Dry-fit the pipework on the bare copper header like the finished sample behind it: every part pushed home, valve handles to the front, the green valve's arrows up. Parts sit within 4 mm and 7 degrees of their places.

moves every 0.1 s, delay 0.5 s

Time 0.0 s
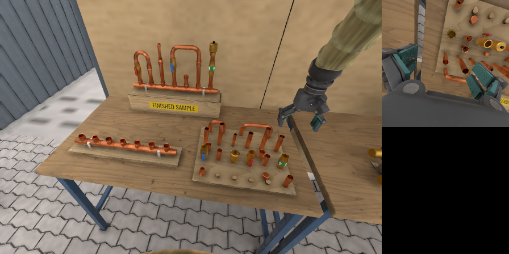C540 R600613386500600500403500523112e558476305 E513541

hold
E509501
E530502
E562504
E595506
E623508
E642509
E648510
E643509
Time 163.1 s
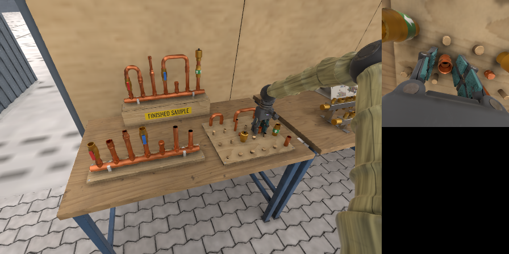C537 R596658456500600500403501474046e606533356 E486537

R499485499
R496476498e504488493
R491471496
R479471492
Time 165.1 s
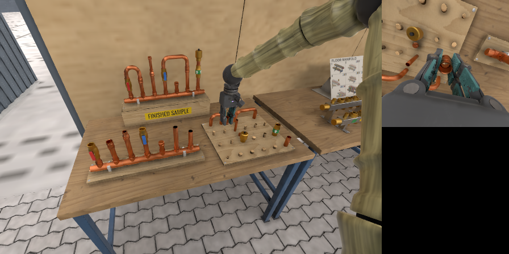C537 R536624434501600501403501474023e581498346 E486537

R453483482e474488494
R452483482e473489494
R451483482
R454484482
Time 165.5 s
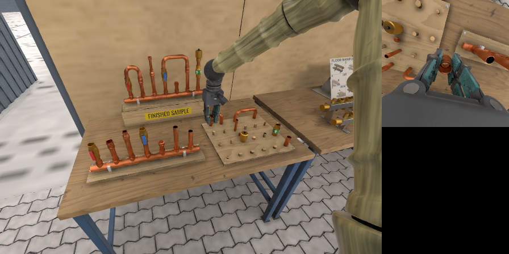C537 R518618427500600500403501474023e572492343 E486537

R458486483
R467493487
R478500492
R489502496
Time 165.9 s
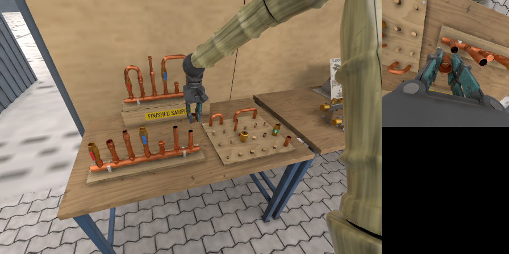C537 R494609419500600500403501474023e557485340 E486537

hold
hold
R500500499
hold
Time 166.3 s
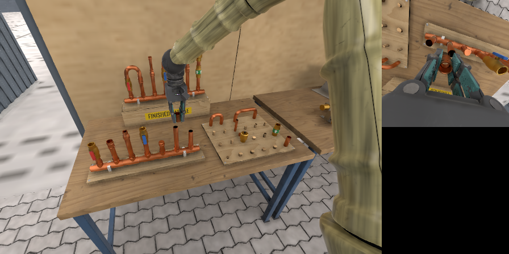C537 R481606414501600500403501474023e549483338 E486537

hold
hold
hold
R500500500
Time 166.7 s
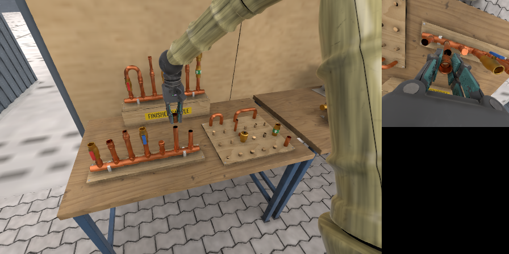C537 R479606413500600500403500474023e547483338 E486537

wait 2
R500502496
R500505493e503501500
R500508493
R500509495
R500510497
R499509499
R500509500
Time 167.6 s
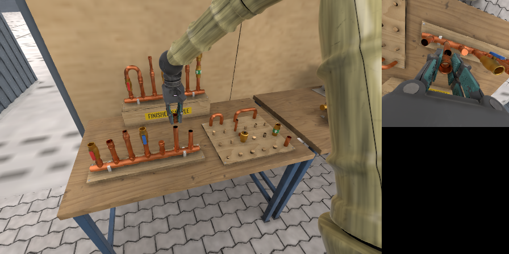C537 R479607412500600500403500474023e547483338 E486537

R500510500
R500511500
R500510500
R500506500
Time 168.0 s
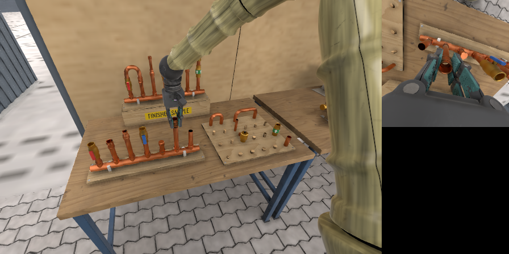C537 R479611410500600500403500474023e547484339 E486537

hold
hold
R500500500
hold
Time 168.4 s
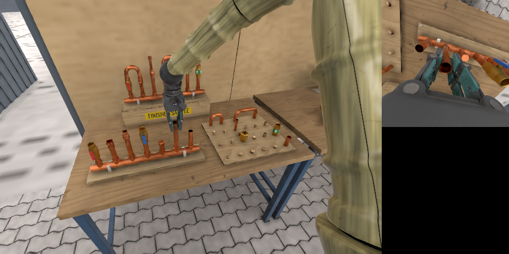C537 R479615410500600500403500474023e546485340 E486537

hold
hold
R500500500500500500519
hold
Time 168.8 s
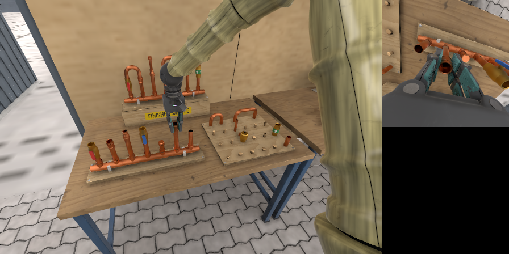C537 R479616410500600500404500474023e545485340 E486537

hold
hold
R499499500
R499496500
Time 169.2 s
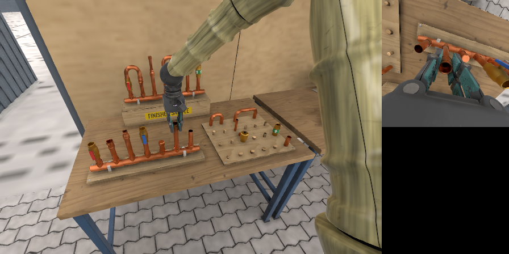C537 R479616410500600500403500474023e545485340 E486537

R500492500
R500486499
R502480500
R505476501
R513478503500500500510
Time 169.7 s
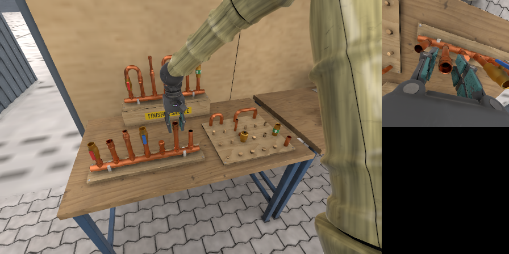C537 R479616410500600500403500474042e545485340 E486537

R526488507
R539499512e529503502
R548508515e534507505
R552512516e534509505
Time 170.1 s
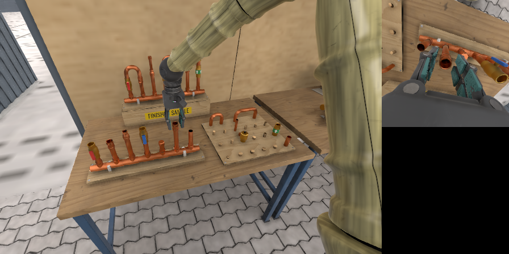C537 R479610410500600500403500474042e547483338 E486537

R553513516e533509504
R553512516e532510504
R553512516e532511503
R553513516e531512503
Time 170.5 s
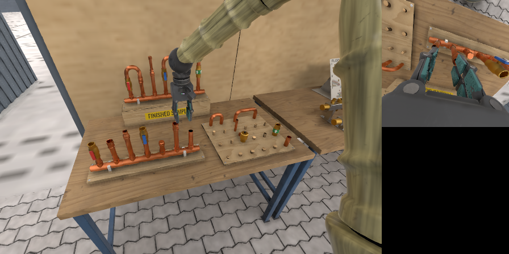C537 R490605413500600500403500474042e556482336 E486537

R552513516e530512503
R552512515e529513502
R553512515e529514501
R553512516e528515502
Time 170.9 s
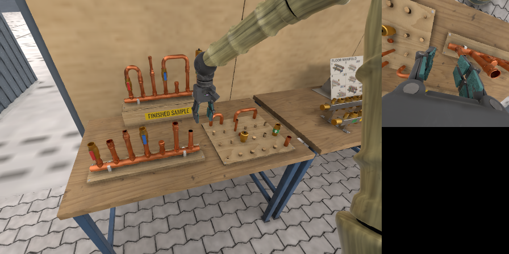C537 R513610420500600500403500474052e571486338 E486537

R553513516e527516502
R552513516e527517502
R552513516e526518502
R552512516e525518502
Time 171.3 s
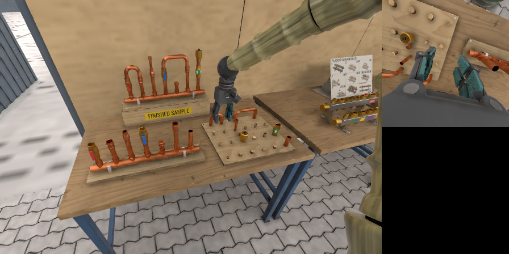C537 R536616426500600500403500474052e584491338 E486537

R552512516e524520501
R552512516
R552513515
R552512516
